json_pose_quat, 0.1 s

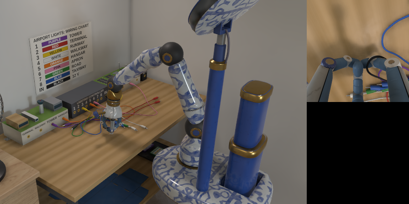R 456 108 22, 2 10 -99, 66 -75 -6, 0, tips 0 -3 134, 7 9 133, 6 -3 118. Base. Camera -513 1217 960, 49 -74 -46, -82 -57 4
{"arm": {"position": [0.456, 0.108, 0.022], "rotation": [0.045, -0.935, -0.352, -0.030], "gripper": 0.000, "thumb": [0.000, -0.003, 0.134], "index": [0.007, 0.009, 0.133], "middle": [0.006, -0.003, 0.118]}, "base": [0.000, 0.000, 0.000]}

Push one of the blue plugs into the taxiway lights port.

{"arm": {"position": [0.455, 0.108, 0.023], "gripper": 0.026, "thumb": [0.000, -0.024, 0.133], "index": [0.024, 0.011, 0.129], "middle": [-0.019, 0.011, 0.131]}}
